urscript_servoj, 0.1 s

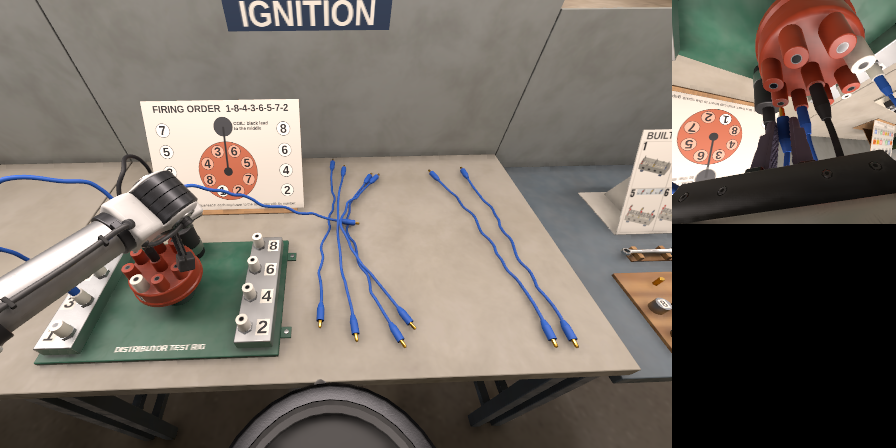R joints -98 100 90 126 -58 -74 -81, 665 324 184, 47 45 -76, -71 71 -2, 15. Torso joints 662. Base. Head -2 47. Camera 250 -2 633, 68 -2 -73, -3 -100 0
servoj([-1.7101, 1.7433, 1.5697, 2.1947, -1.0110, -1.2852, -1.4108])
rq_move(219)
set_torso([0.662])
set_base([0.000, 0.000, 0.0000])
set_head([-0.0291, 0.8208])

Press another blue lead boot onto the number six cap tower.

servoj([-1.7097, 1.7336, 1.5814, 2.1974, -0.9944, -1.2832, -1.4168])
rq_move(255)
